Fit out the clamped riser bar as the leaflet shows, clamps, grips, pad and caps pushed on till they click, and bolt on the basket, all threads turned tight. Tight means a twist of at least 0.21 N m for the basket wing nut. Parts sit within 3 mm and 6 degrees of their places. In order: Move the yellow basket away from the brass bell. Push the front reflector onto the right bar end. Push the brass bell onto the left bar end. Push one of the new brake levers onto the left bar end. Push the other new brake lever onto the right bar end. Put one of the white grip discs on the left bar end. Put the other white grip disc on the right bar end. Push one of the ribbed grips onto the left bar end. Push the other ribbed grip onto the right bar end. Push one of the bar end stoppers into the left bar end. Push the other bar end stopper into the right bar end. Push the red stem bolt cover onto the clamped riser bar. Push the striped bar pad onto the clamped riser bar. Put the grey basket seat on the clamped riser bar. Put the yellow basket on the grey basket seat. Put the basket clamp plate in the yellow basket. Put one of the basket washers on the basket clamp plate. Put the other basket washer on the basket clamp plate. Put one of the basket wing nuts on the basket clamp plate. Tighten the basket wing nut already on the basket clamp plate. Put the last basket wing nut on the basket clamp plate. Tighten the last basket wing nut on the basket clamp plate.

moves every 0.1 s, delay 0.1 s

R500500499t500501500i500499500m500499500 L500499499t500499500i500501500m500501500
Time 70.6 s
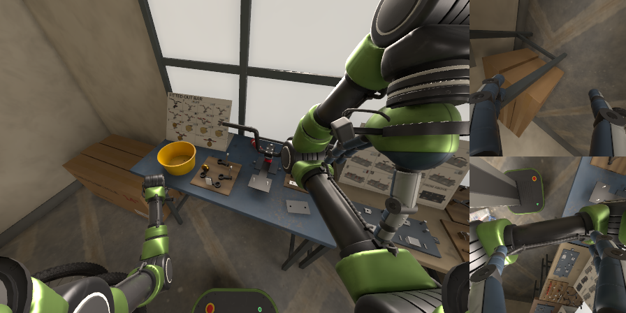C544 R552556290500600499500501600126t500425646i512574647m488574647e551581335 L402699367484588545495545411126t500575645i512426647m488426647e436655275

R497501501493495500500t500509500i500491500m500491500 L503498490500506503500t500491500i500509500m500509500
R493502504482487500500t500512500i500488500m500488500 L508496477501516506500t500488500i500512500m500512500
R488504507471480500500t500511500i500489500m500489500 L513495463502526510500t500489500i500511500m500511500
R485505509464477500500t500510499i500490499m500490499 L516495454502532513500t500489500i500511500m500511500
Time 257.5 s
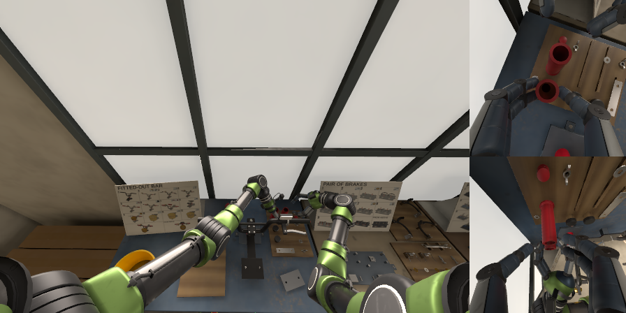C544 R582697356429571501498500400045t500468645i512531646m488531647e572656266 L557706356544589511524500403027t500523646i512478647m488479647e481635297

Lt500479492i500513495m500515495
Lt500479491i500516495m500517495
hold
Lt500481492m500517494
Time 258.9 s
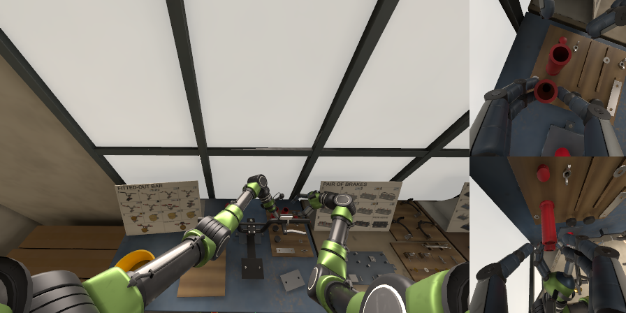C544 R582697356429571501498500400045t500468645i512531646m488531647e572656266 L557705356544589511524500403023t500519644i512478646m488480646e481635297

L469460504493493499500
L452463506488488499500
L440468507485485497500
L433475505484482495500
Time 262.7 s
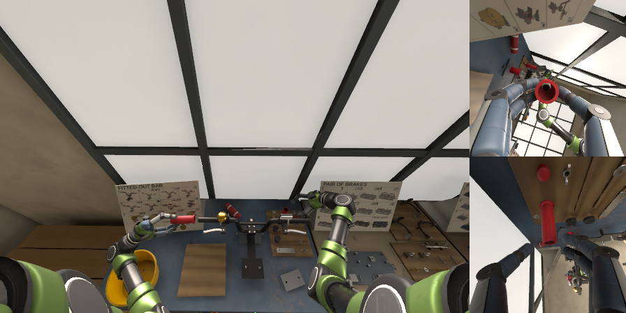C544 R582697357429571501498500400045t500468645i512531646m488531647e573656267 L434672328590512542500403526023t500520645i512479646m488481646e445661243

L513498500500504502500
L511499500
L509499499
L508499499
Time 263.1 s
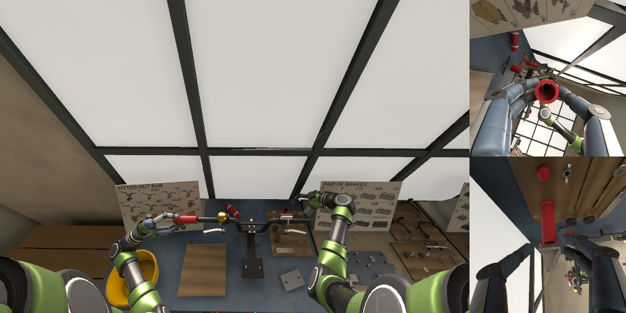C544 R582697357429571501498500400045t500468645i512531646m488531647e573656267 L437671328591513539503403526023t500520645i512479646m488481646e446661243

L509499498
L510500498
L510500498
Li500516494
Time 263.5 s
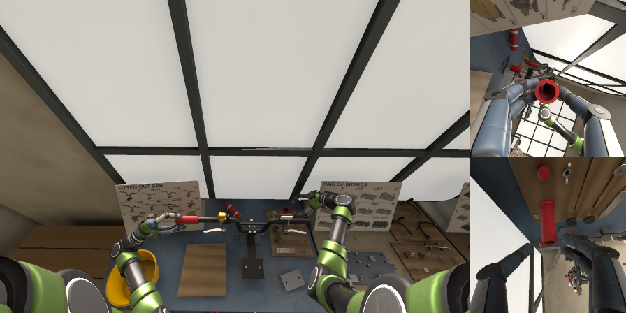C544 R582697357429571501498500400045t500468645i512531646m488531647e573656267 L439671328591514539503403526023t500520645i512480645m488481646e447661242

hold
hold
L506499499
L503500500
Lt500480491i500514496m500515495
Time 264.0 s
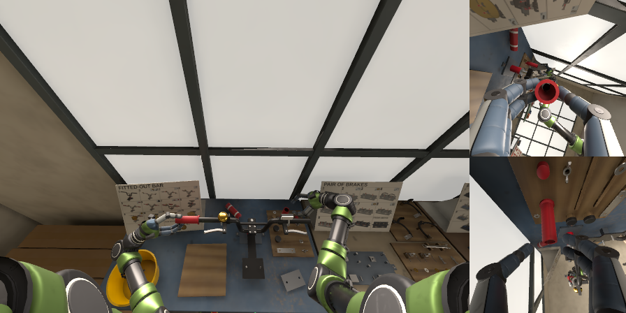C544 R583697357429571501498500400045t500468645i512531646m488531647e574656267 L440671328591513540503403526023t500520645i512479645m488481646e448661241

L503501499
L504501498
L504501497
L504500497t500482493i500517495m500517494
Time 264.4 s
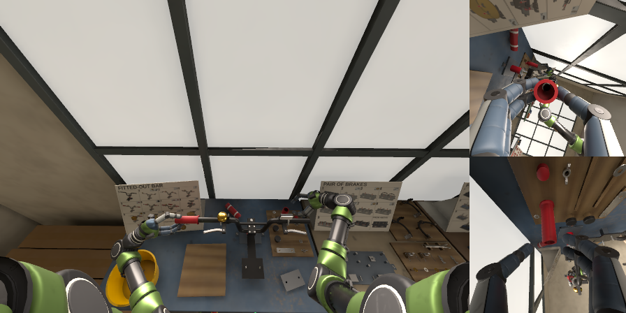C544 R582697357429571501498500400045t500468645i512531646m488531647e573656267 L439672328591514539503403526023t500519644i512478646m488480646e447661242

L504499496
L504498497
L504497497
L504497498
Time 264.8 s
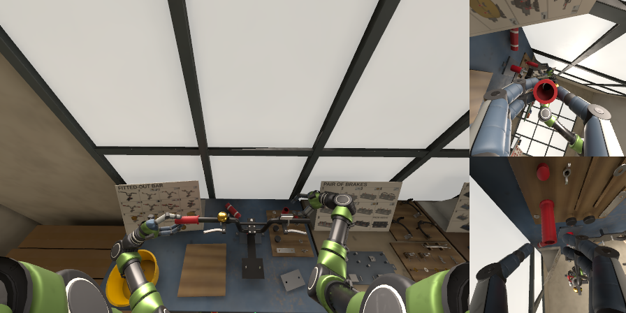C544 R582697357429571501498500400045t500468645i512531646m488531647e573656267 L439672328591514539503403526023t500519644i512478646m488480646e447661242

L504497499
L504498500
L504498501
L504499501
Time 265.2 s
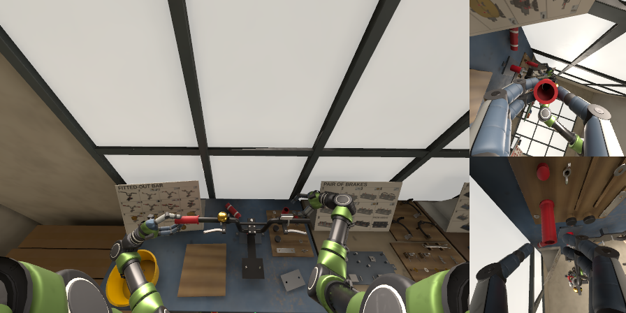C544 R582697357429571501498500400045t500468645i512531646m488531647e573656267 L439671328591514539503403526023t500519644i512478646m488480646e447661242

L504500501
hold
L504501500
L504501499
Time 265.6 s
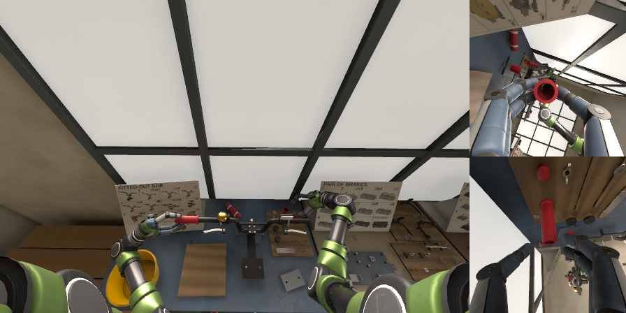C544 R582697357429571501498500400045t500468645i512531646m488531647e573656267 L439671328591514539504403526023t500519644i512478646m488480646e447661242

L504501498
hold
L504499497
L506499497
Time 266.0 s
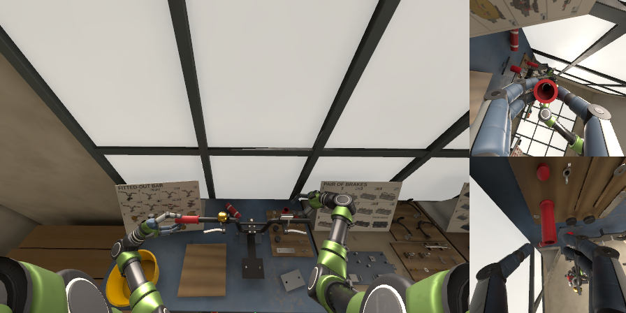C544 R582697357429571501498500400045t500468645i512531646m488531647e573656267 L439672328591514539503403526023t500519644i512478646m488480646e447661242

L509498497
hold
L509499498
hold
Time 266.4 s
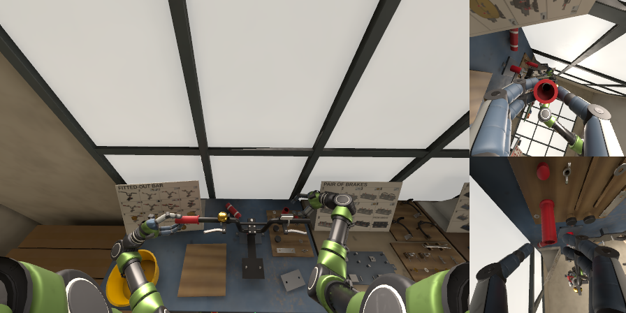C544 R582697357429571501498500400045t500468645i512531646m488531647e574656267 L440671328591514539503403526023t500519644i512478646m488480646e448661242

hold
L501499498
L494499498
L493499499
hold
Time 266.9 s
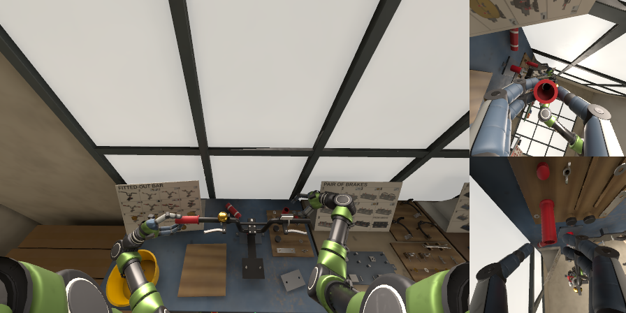C544 R582697357429571501498500400045t500468645i512531646m488531647e573656267 L439671328591514539503403526023t500519644i512478646m488480646e447661242

Lt500482494i500517494
hold
hold
hold
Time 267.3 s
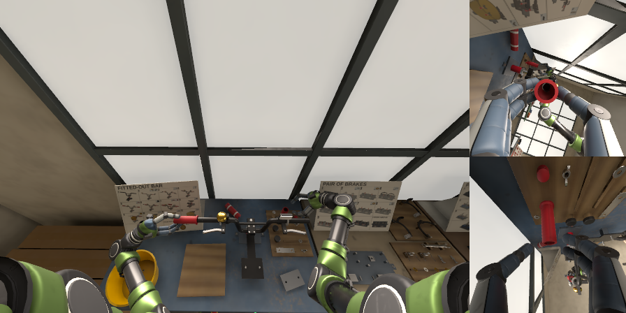C544 R582697357429571501498500400045t500468645i512531646m488531647e573656267 L437671328591514539503403526023t500520645i512479646m488480646e446661243

L500499498500500499500
L500498498500501498500
hold
hold
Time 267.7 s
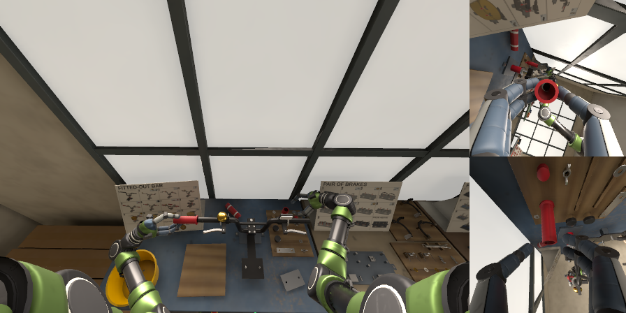C544 R582697357429571501498500400045t500468645i512531646m488531647e573656267 L437671328591513539503403526023t500520645i512479646m488480646e446661243

L503499499
L507499499
L510499499
L511499499
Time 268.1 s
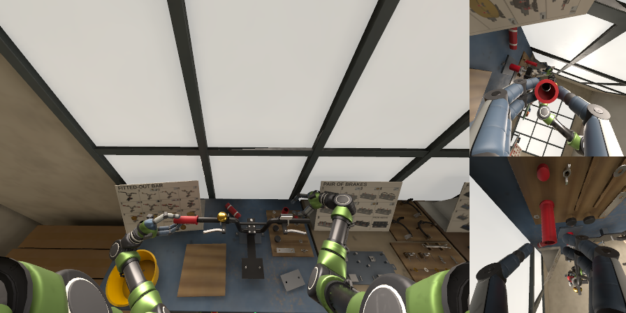C544 R582697357429571501498500400045t500468645i512531646m488531647e573656267 L438671328592512538502403526023t500520645i512479646m488480646e446661243

L508500499
hold
hold
hold
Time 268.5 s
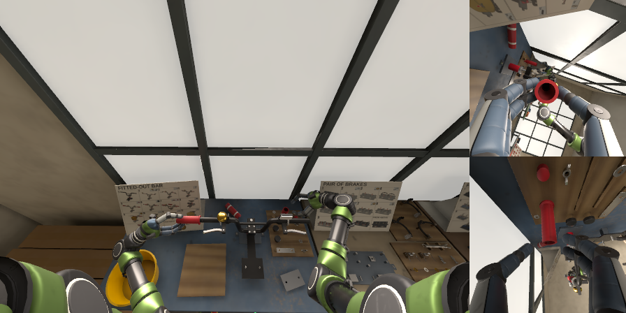C544 R582697357429571501498500400045t500468645i512531646m488531647e573656267 L440671328592512538502403526023t500520645i512479646m488480646e447661242

hold
L505499498
L509499498
L513499498
L512499499
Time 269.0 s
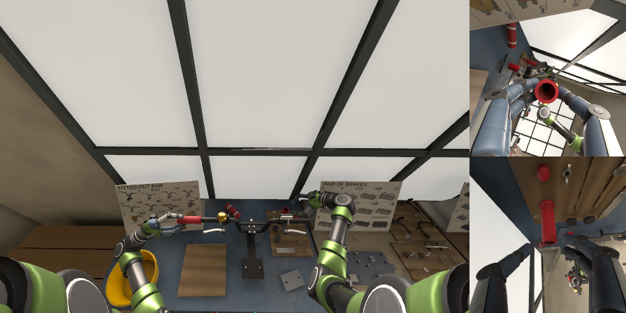C544 R582697357429571501498500400045t500468645i512531646m488531647e573656267 L442671328592512538502403526023t500520645i512479646m488480646e448661241

L509500499
L505500499
hold
hold
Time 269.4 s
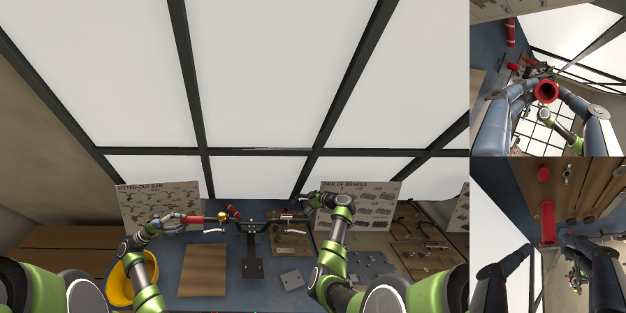C544 R582697357429571501498500400045t500468645i512531646m488531647e573656267 L445671328592512538502403526023t500520645i512479646m488480646e449661239

hold
L513499499t500473486i500524489m500523490
L527499499t500469483i500527487m500527488
L540500498t500468483i500528487m500528488
L545499498
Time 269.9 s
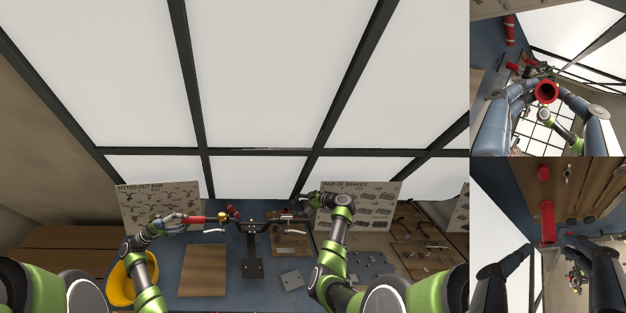C544 R582697357429571501498500400045t500468645i512531646m488531647e573656267 L448671328592512538502403526022t500519644i512479645m488481646e450661238

L542500497
L537500498
L530500498
L523500498
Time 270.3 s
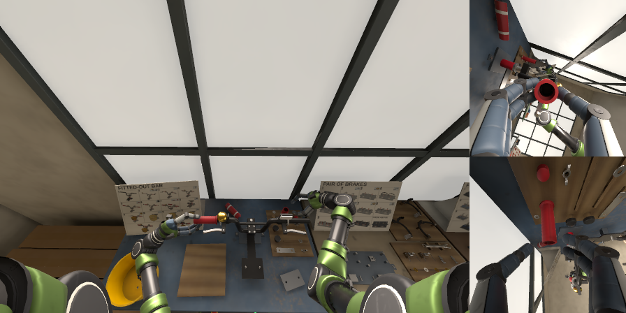C544 R582697357429571501498500400045t500468645i512531646m488531647e572656267 L460671328592512538502403526022t500519644i512479645m488481646e453660231

L515499498
Lt500467481i500526489m500527488
hold
hold
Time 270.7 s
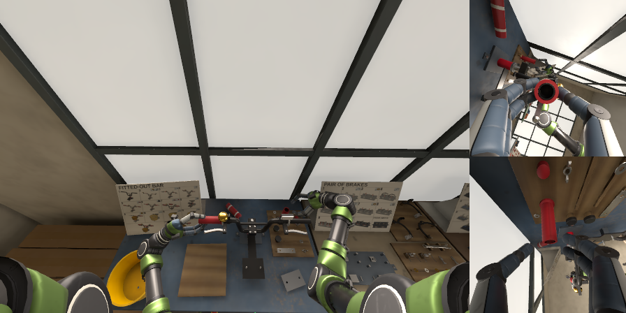C544 R583697357429571501498500400045t500468645i512531646m488531647e574656267 L466671328591512539502403526022t500519644i512479645m488481646e455659228

hold
L506500498
L502500498
L498500498
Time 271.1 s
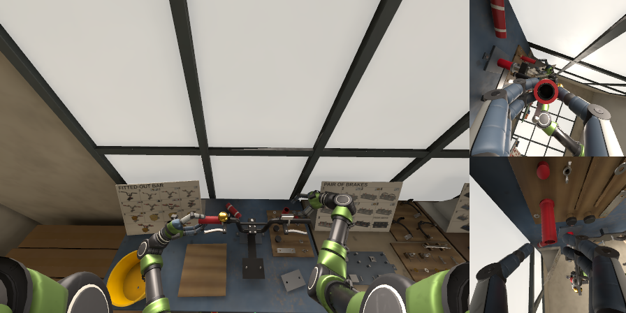C544 R583697357429571501498500400045t500468645i512531646m488531647e574656267 L466671327591512539502403526022t500518644i512479645m488480646e455659228

L495500498
L495500498
hold
hold
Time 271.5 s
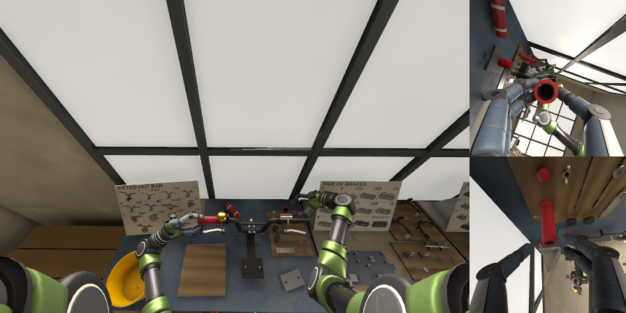C544 R582697357429571501498500400045t500468645i512531646m488531647e572656267 L463671327592512538502403526022t500518644i512479645m488480646e453659229

hold
Lt500475488i500521493m500521492
Lt500491497i500507498m500507498
Lt500501500i500499500m500499500
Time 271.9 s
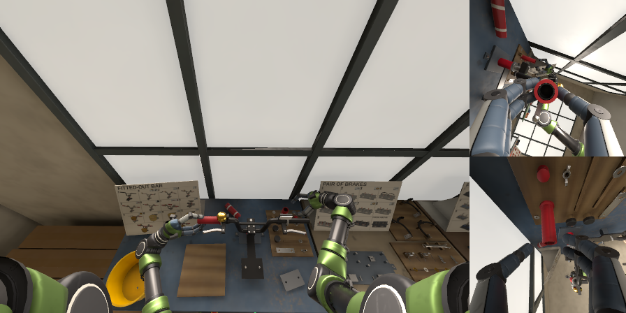C544 R582697357429571501498500400045t500468645i512531646m488531647e572656267 L463671327592512538502403526022t500519644i512479646m488480646e453659229

Lt500502500i500498500m500498500
Lt500502500i500497500m500497500
Lt500503500i500496500m500496500
Lt500508500i500493500m500493500
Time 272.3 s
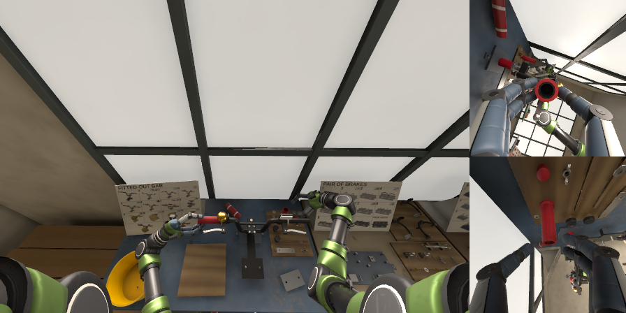C544 R582697357429571501498500400045t500468645i512531646m488531647e573656267 L463671327592512538502403526028t500522645i512476646m488478646e453659229

Lt500508500i500495500
Lm500495500
hold
Lt500501500
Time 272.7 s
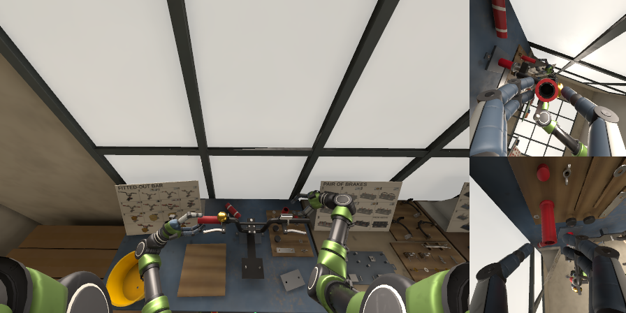C544 R582697357429571501498500400045t500468645i512531646m488531647e573656267 L463671327592512538502403526042t500530645i512470646m488471646e453659229

Lt500501501
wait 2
R492507498 L490498495
R484514498 L480497491
R478519497499501500500 L471496487
R476520498 L468496486
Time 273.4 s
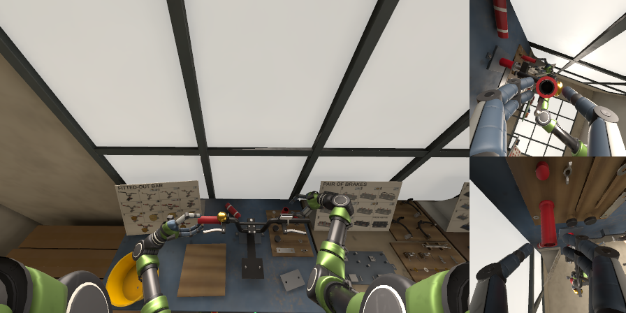C544 R579700356429571501498500400045t500468645i512531646m488531647e572656266 L460671326592512538502403526044t500531646i512470646m488470646e454660230

R478518498 L476497489
R482516498 L485498493
R488511499
hold
